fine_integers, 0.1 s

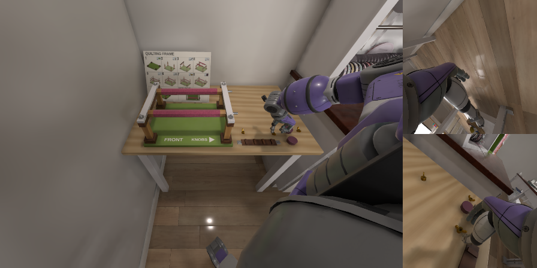R 241 -654 803, 0 0 -100, -57 -82 0, 34, tips 15 22 124, 23 72 125, 6 71 125, -10 40 66. L -196 246 483, -65 -65 -40, 31 -70 64, 96, tips 15 12 123, 21 -106 124, 4 -106 125, -13 -107 122. Base. Head -40 50. Camera 139 -50 1325, 49 -42 -76, -64 -76 0
24090,-65445,80342,29971,-9362,16,3446,1504,2208,12446,2343,7162,12538,592,7146,12514,-968,4041,6564,-19567,24648,48312,21252,169,-9910,9600,1506,1205,12307,2107,-10569,12422,399,-10622,12529,-1252,-10690,12154,0,0,0,-7001,8680

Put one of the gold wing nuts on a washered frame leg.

24989,-66040,78515,30002,-9243,26,2612,1504,2647,12446,2342,6674,12537,592,6664,12513,-971,4059,6520,-19547,24648,48320,21258,150,-9919,9600,1506,1203,12307,2107,-10569,12422,399,-10622,12529,-1252,-10690,12154,0,0,-1,-6991,8680
